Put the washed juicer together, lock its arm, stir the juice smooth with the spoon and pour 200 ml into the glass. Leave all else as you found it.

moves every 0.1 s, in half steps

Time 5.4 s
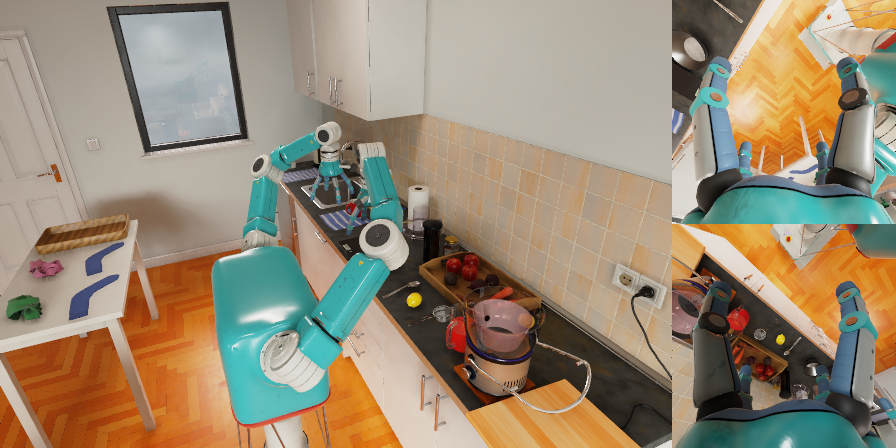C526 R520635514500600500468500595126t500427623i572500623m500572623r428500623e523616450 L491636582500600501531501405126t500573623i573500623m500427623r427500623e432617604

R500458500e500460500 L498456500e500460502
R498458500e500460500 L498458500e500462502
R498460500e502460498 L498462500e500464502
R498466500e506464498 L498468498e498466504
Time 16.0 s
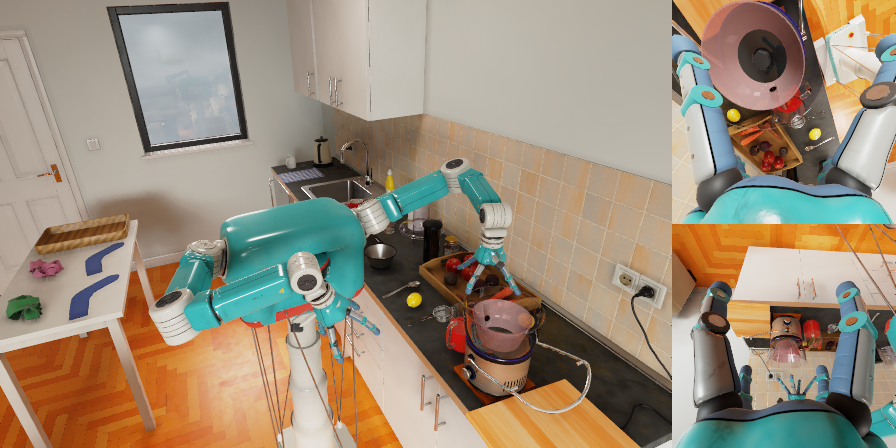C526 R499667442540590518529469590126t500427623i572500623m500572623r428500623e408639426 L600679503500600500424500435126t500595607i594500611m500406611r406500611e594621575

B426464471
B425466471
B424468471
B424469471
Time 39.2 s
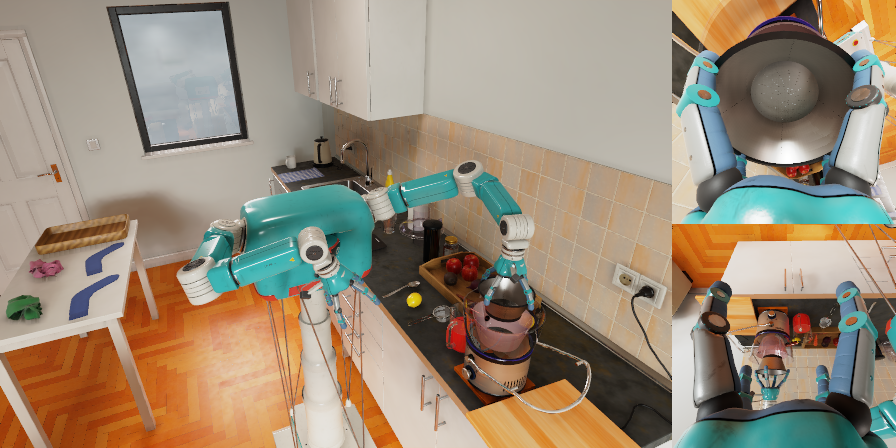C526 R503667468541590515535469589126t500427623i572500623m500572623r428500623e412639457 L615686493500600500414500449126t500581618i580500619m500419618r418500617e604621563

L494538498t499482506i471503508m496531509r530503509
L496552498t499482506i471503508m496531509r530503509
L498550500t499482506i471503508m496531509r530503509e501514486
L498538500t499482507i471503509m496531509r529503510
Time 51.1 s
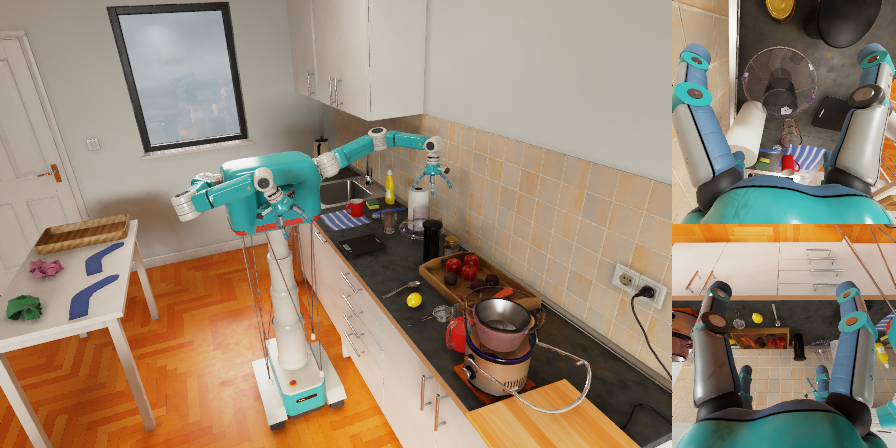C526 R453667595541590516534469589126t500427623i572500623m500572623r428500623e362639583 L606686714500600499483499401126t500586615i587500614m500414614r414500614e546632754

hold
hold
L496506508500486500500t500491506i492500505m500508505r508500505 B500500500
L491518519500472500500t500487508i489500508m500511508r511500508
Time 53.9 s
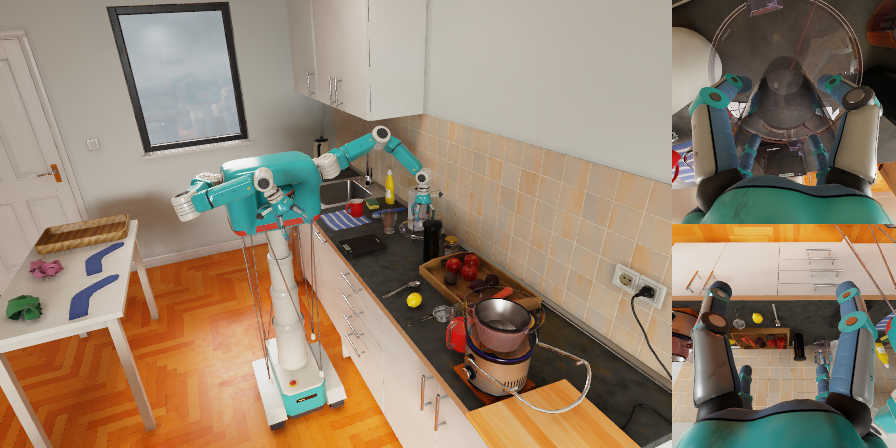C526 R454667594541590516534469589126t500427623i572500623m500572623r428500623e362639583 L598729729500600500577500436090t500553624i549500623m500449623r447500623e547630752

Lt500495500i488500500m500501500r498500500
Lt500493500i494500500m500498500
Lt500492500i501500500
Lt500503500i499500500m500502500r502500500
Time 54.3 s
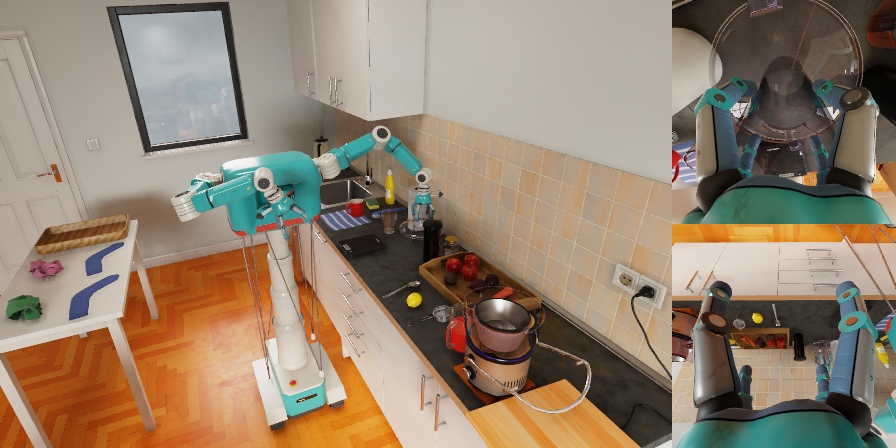C526 R454667594541590516534469589126t500427623i572500623m500572623r428500623e362639583 L599729729500600500577500436086t500547624i545500623m500448623r445500623e547630752

Lt500492499i481500496m500520498r520500499
Lt500480496i464500489m500538492r538500494
L500498500t500470492i456500482m500546485r547500487
hold
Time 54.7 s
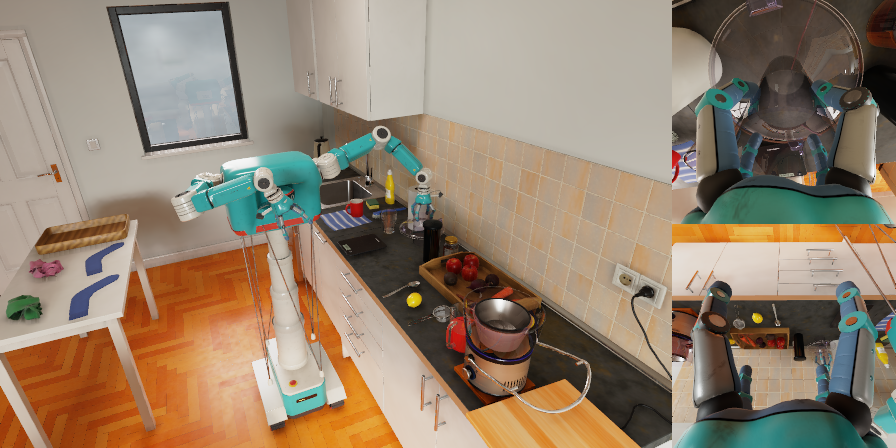C526 R454667594541590516534469589126t500427623i572500623m500572623r428500623e362639583 L598729729500600500577500436081t500546623i543500623m500451623r448500623e547630752

Lt500472493r546500487
hold
hold
L498486498
L498472496
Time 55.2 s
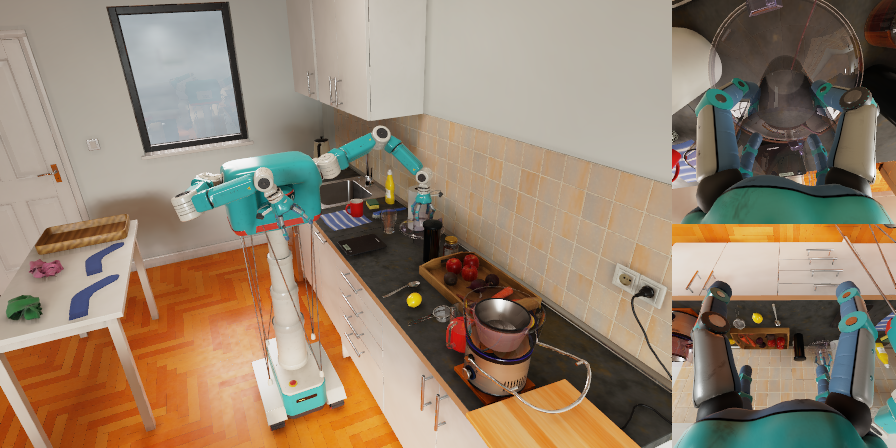C526 R454667594541590516534469589126t500427623i572500623m500572623r428500623e362639583 L599728728500600500577500436081t500546623i543500623m500451623r448500623e547630752

L498452494e485486515
L496434492
L496416494
L498404498498500500500
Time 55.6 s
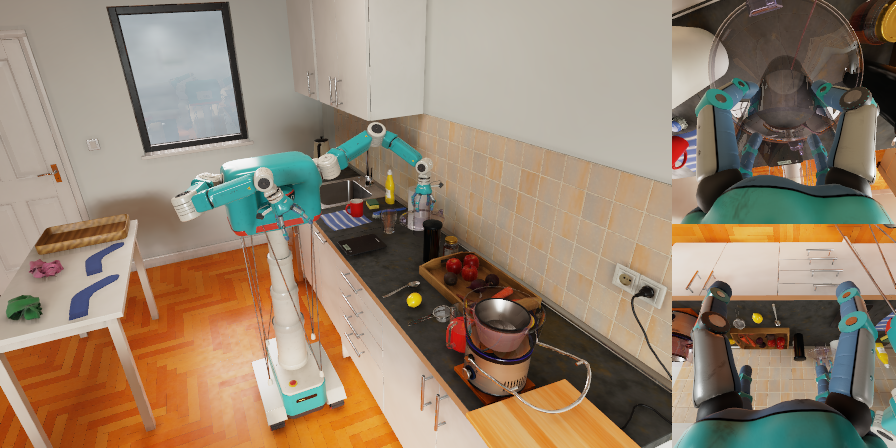C526 R454667594541590516534469589126t500427623i572500623m500572623r428500623e362639583 L598713727500600501577500436081t500546623i543500623m500451623r448500623e543627757

L498400500
L496400498
L496400498500500502500
L496400494500504502500e489496511
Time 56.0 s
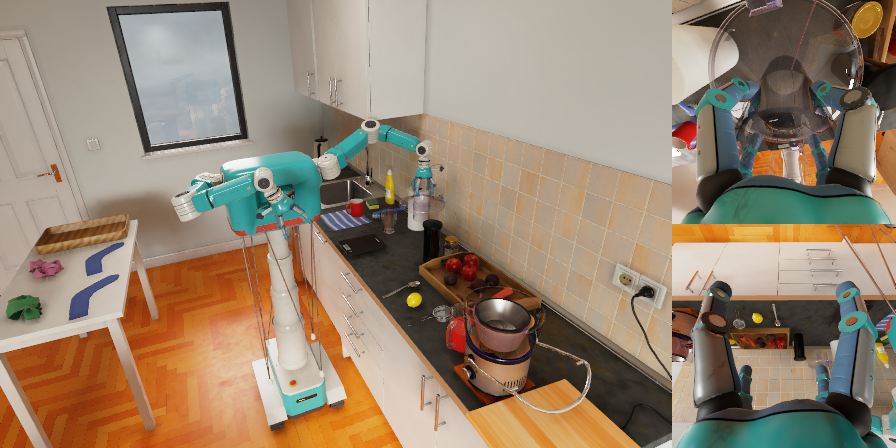C526 R454667594541590516534469589126t500427623i572500623m500572623r428500623e362639583 L598691727500600501577500436081t500546623i543500623m500451623r448500623e537624761

L489412477498520502500
L479426457498536500500
L470446440500552500500
L466462428500562500500
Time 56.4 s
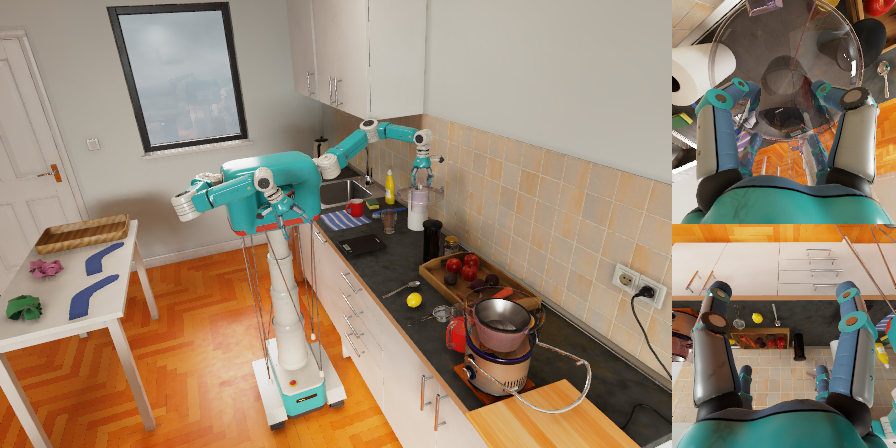C526 R454667594541590516534469589126t500427623i572500623m500572623r428500623e362639583 L593678716500600501553500415081t500546623i543500623m500451623r448500623e537623761

L463468424500566500500
L463470424498566500500
L463470426498566500500e525510476
L462468426500566500500
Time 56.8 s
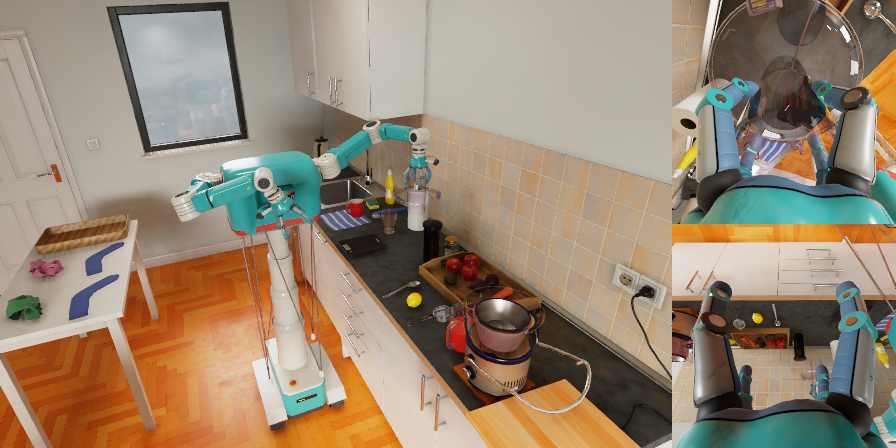C526 R454667594541590516534469589126t500427623i572500623m500572623r428500623e362639583 L586671699501600500505500400081t500546623i543500623m500451623r448500623e541624757

L463468426500566500500
L463470426498564502500
L465470424498564502500
L469470424500566500500
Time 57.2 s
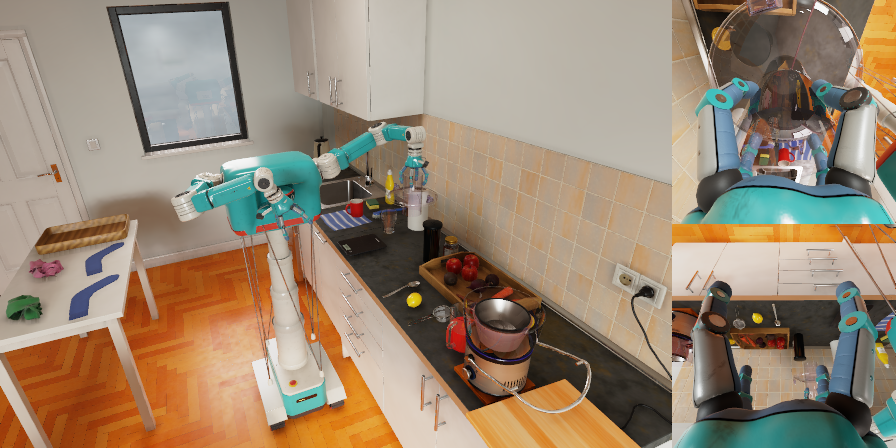C526 R454667594541590516534469589126t500427623i572500623m500572623r428500623e362639583 L579666682500600500457500410081t500546623i543500623m500451623r448500623e548624748

L471470424500566500500
L475470421498566500500
L479472419498566500500
L481472421498564500500
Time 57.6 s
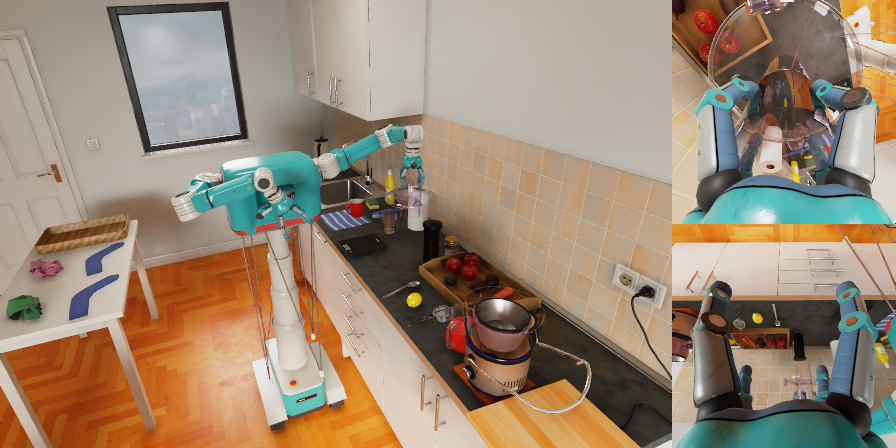C526 R454667594541590516534469589126t500427623i572500623m500572623r428500623e362639583 L574660664500600500418500443081t500546623i543500623m500451623r448500623e554624733

L481472419498564500500
L481474419500564500500e513492417
L481474419500566500500e507490417
L483472419498566500500e503494416
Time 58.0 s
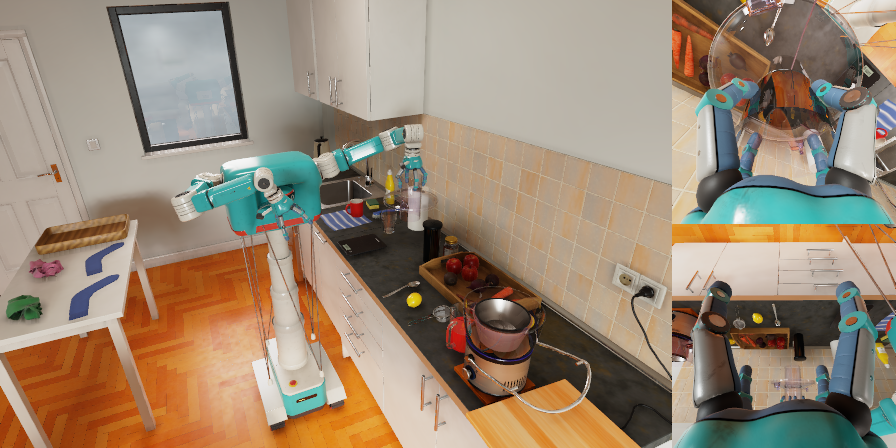C526 R454667594541590516534469589126t500427623i572500623m500572623r428500623e362639583 L570655646500600500401500489081t500546623i543500623m500451623r448500623e558623715

L483474421498566500500e497494416
L483472421498566500500
L481472421498566500500
L481474423498564500500
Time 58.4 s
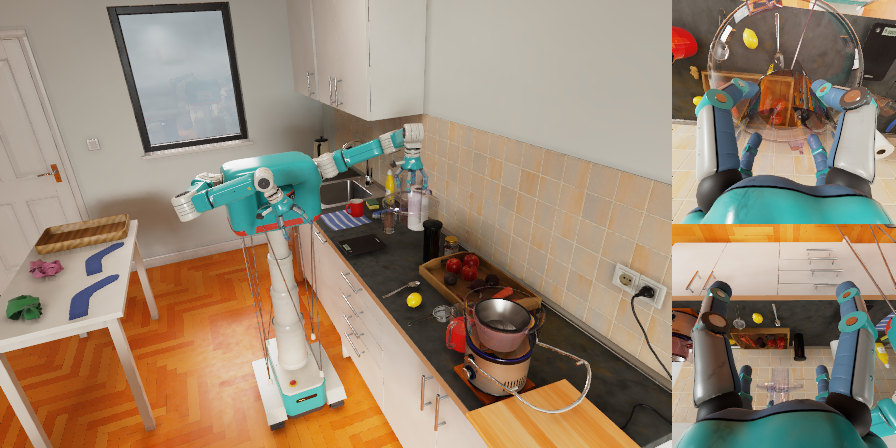C526 R454667594541590516534469589126t500427623i572500623m500572623r428500623e362639583 L567650628500600500408500538081t500546623i543500623m500451623r448500623e556622696

L484478439498552500500e480488433
L489482459498536498500e481486457
L495488480498518498500
hold
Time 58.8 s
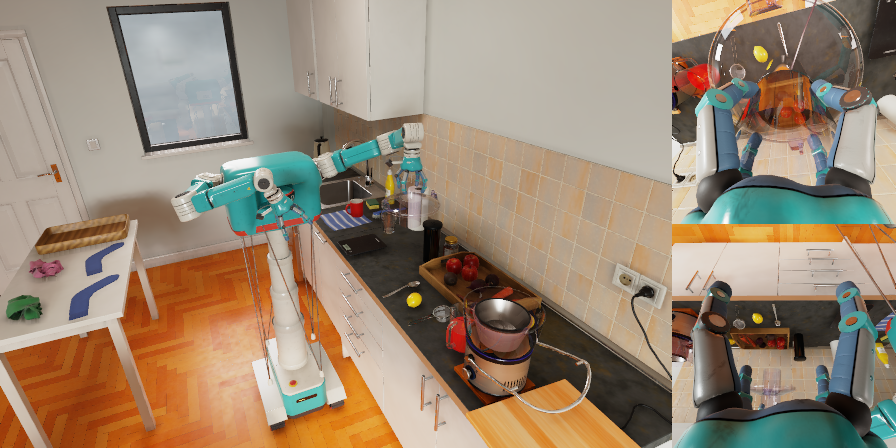C526 R454667594541590516534469589126t500427623i572500623m500572623r428500623e362639583 L566648619500600500419500558081t500546623i543500623m500451623r448500623e552620685

L498494504500500500500
hold
hold
B504500500
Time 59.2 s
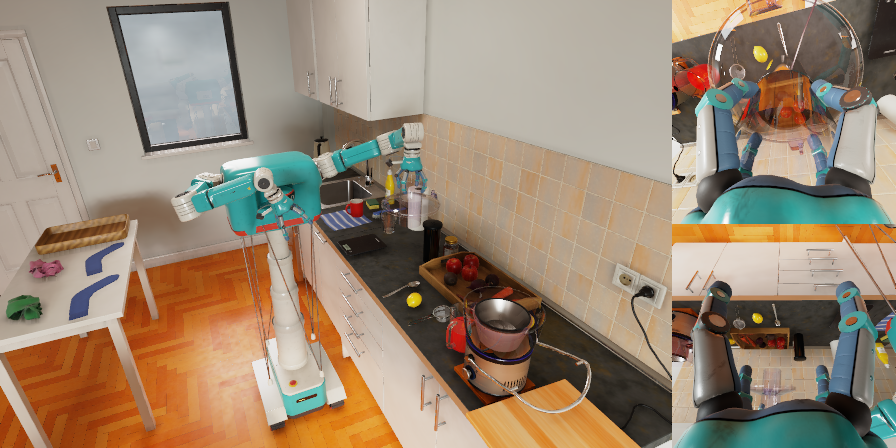C526 R454667594541590516534469589126t500427623i572500623m500572623r428500623e362639583 L566647619500600500419500558081t500546623i543500623m500451623r448500623e552620685

B511500500
B518500500
B526500499
B534500499
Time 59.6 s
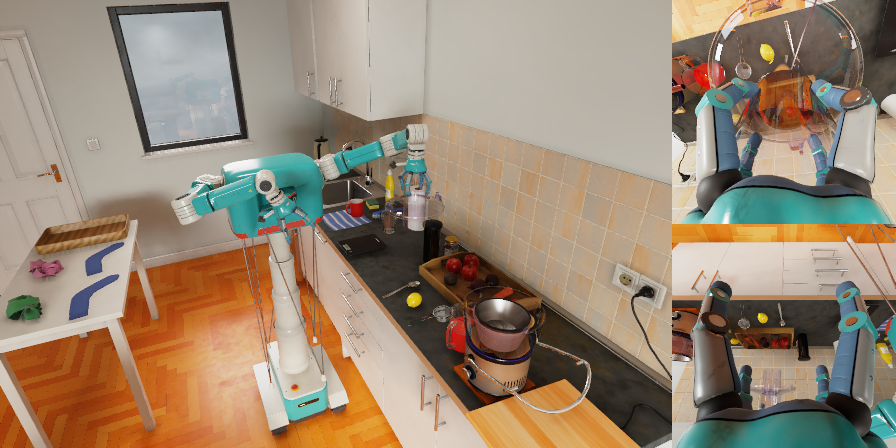C526 R457667585541590515534469589126t500427623i572500623m500572623r428500623e365639575 L569647610500600499419500558081t500546623i543500623m500451623r448500623e555620678

B540500498
B546500498
B552500497
B558500497
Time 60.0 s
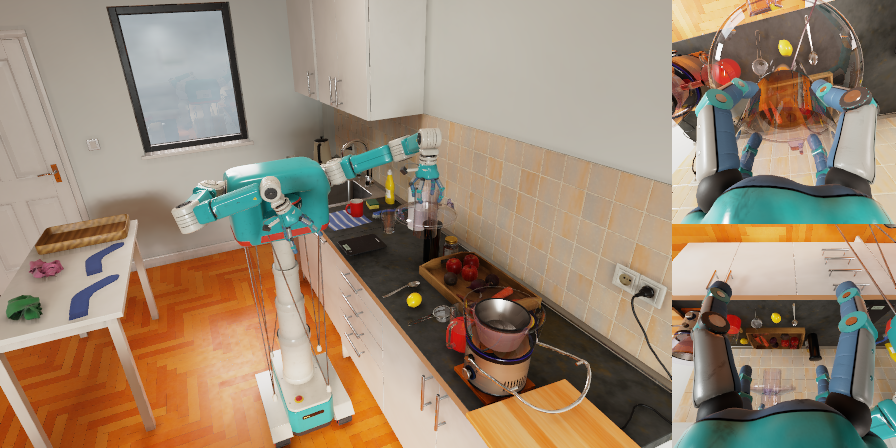C526 R465667565541590515534469589126t500427623i572500623m500572623r428500623e372639557 L577647590500600499419500558081t500546623i543500623m500451623r448500623e562620659

B562499497
B565499497
B568499499
L498494504 B570499501
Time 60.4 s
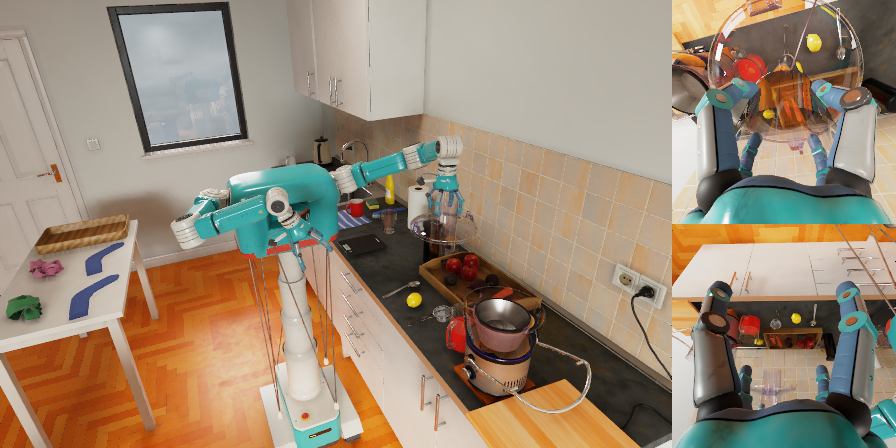C526 R474667537541590515535469588126t500427623i572500623m500572623r428500623e381639531 L586647561500600500419500559081t500546623i543500623m500451623r448500623e573620631

B570499501
B570499501
B569499501
B567499501
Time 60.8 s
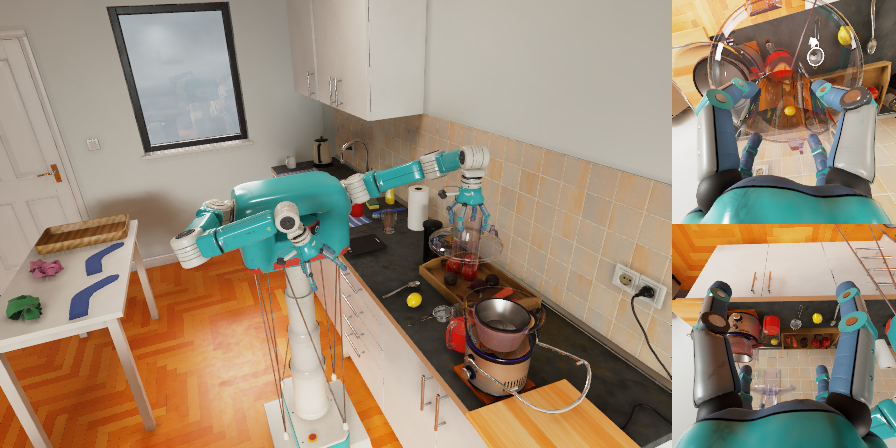C526 R485668508541590515536469588126t500427623i572500623m500572623r428500623e391639502 L597648531500600500420500560081t500546623i543500623m500451623r448500623e583620601

B564500501
B561500501
B556500501
B551500500
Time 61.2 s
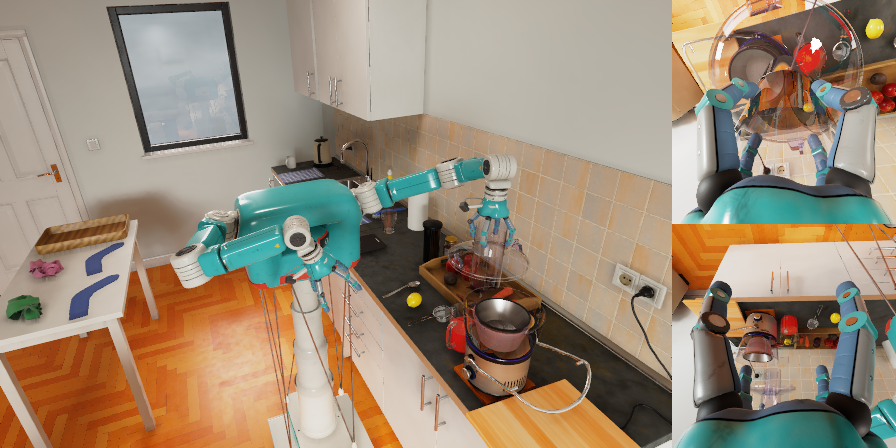C526 R493667483541590515536469588126t500427623i572500623m500572623r428500623e400639477 L606648506500600500420500560081t500546623i543500623m500451623r448500623e593620576

B545500500
B539500500
B532500500
B525500500
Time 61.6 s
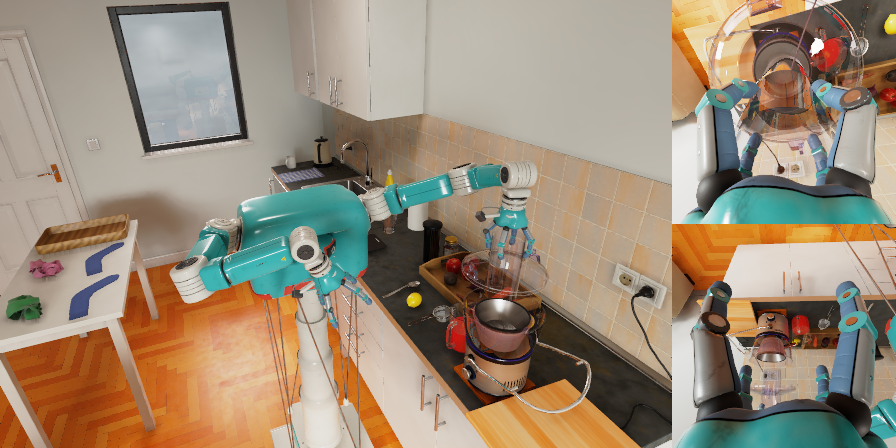C526 R499667468541590515536469588126t500427623i572500623m500572623r428500623e406639460 L611648491500600500420500560081t500546623i543500623m500451623r448500623e599620559

B517500500
B509500500
hold
hold
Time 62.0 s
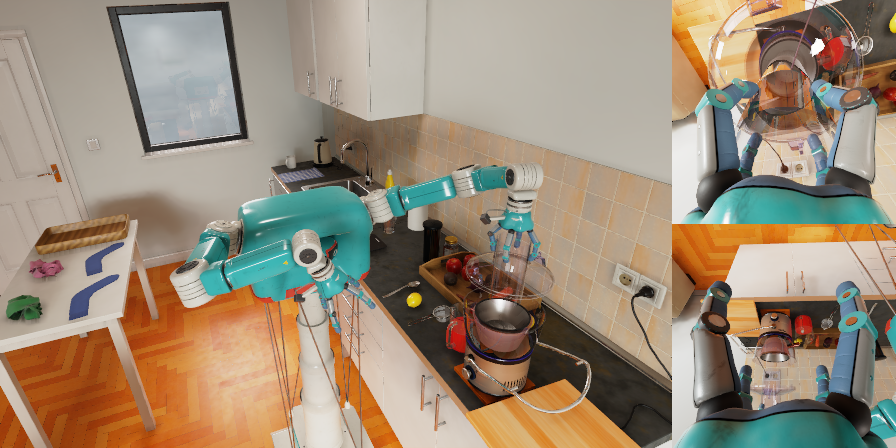C526 R500667465541590515536469588126t500427623i572500623m500572623r428500623e408639456 L613648488500600500420500560081t500546623i543500623m500451623r448500623e600620555

hold
hold
hold
L498510506502500500500 B500500500
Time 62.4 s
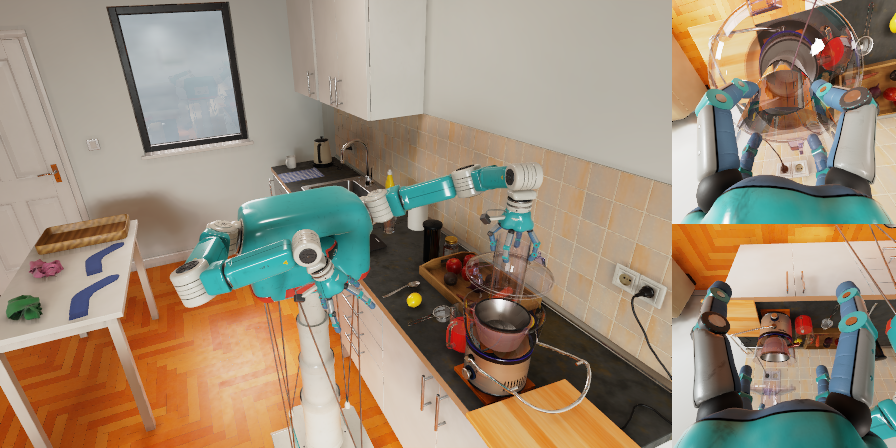C526 R500667465541590515536469588126t500427623i572500623m500572623r428500623e408639456 L613648488500600500420500560081t500546623i543500623m500451623r448500623e600620555

L499526514
L499550518504498500500
L499568518506498500500
L501574514506500502500
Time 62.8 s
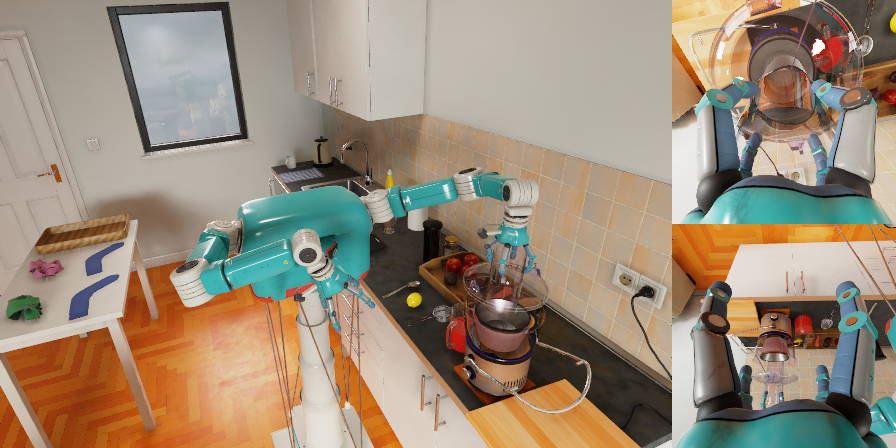C526 R500667465541590515536469588126t500427623i572500623m500572623r428500623e408639456 L613661492500600504420498559081t500546623i543500623m500451623r448500623e603624558

L500570508504500502500
L498554504
L498534502502500500500
L498514502
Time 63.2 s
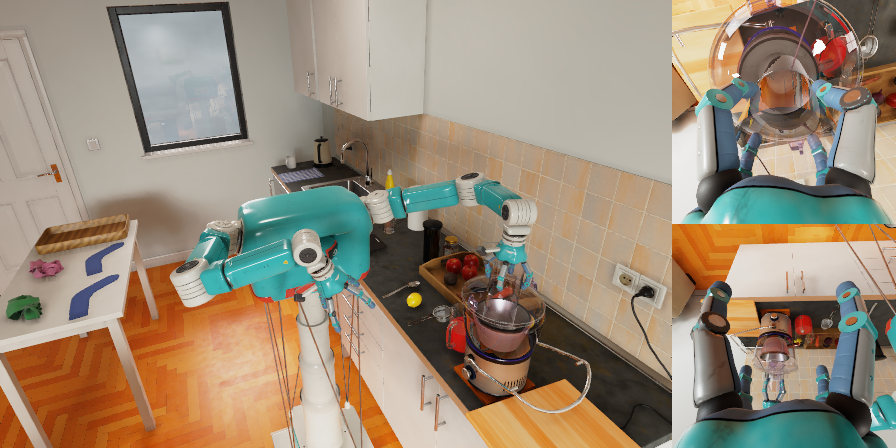C526 R500667465541590515536469588126t500427623i572500623m500572623r428500623e408639456 L613673492499600506420496559081t500546623i543500623m500451623r448500623e605629560

hold
hold
hold
hold
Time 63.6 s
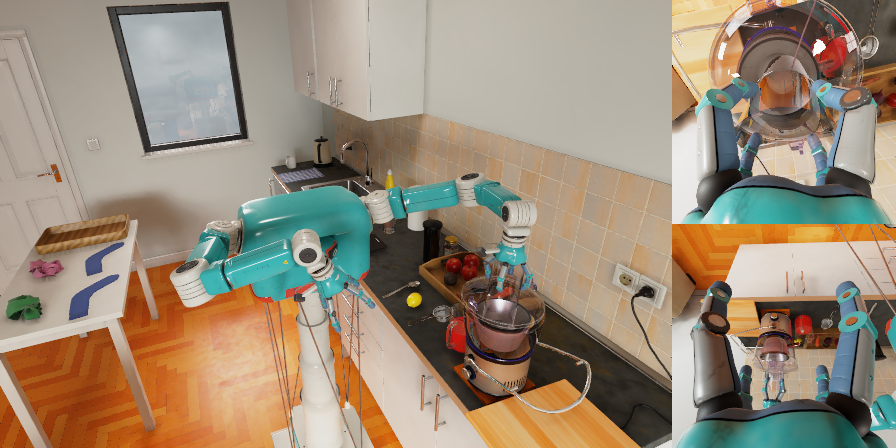C526 R500667465541590515536469588126t500427623i572500623m500572623r428500623e408639456 L613673492499600506420496559081t500546623i543500623m500451623r448500623e605629560

L498498502
L498504504500498498500
L500506504
L500506504
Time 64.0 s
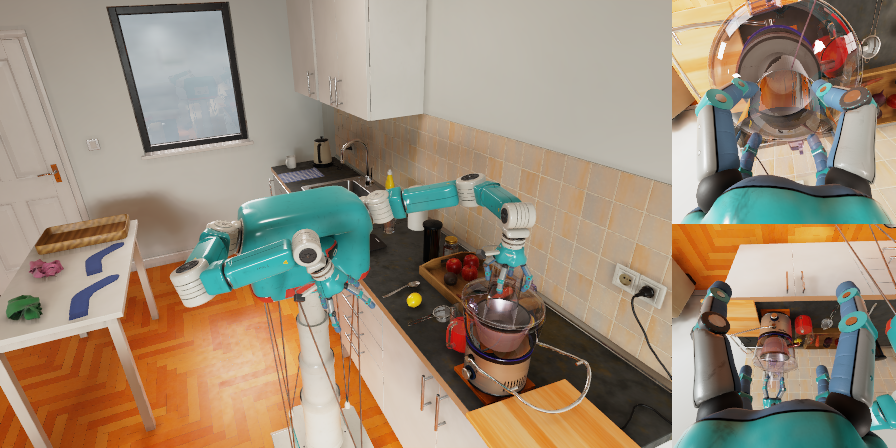C526 R500667465541590515536469588126t500427623i572500623m500572623r428500623e408639456 L613675492500600505419497559081t500546623i543500623m500451623r448500623e605630560

L498504502
L498502500
L500502496
L502502494
